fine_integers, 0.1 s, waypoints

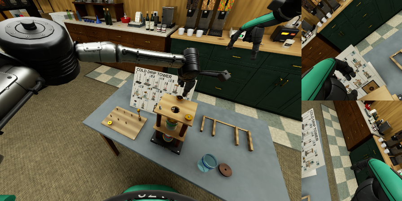R 560 -370 1208, 3 -12 -99, 95 32 -1, 95, tips 15 -9 124, 24 102 126, 6 102 126, -10 40 66, -21 39 60. L 488 -167 1043, 1 1 -100, -91 41 0, 28, tips 11 -31 122, 24 -74 125, 7 -74 125, -10 -40 66, -22 -39 59. Base. Head 0 43. Camera 105 -1 1387, 70 0 -72, 0 -100 0
55997,-37008,120810,17771,24755,-1220,9550,1473,-857,12409,2412,10180,12565,640,10205,12559,-963,3987,6565,-2105,3926,5987,48837,-16700,104335,-17018,26259,107,2836,1148,-3085,12155,2352,-7420,12521,664,-7422,12550,-972,-4040,6607,-2158,-3883,5939,0,0,0,16,7518

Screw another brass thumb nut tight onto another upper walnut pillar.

55828,-36887,120941,17709,24831,-1073,9470,1490,-741,12462,2415,10150,12504,595,10124,12558,-967,4067,6490,-2085,3928,6002,48448,-16629,104427,-16878,26336,77,3970,1468,-2003,12432,2351,-7437,12523,661,-7416,12553,-973,-4047,6618,-2116,-3972,5865,-4,26,-6,-14,7499
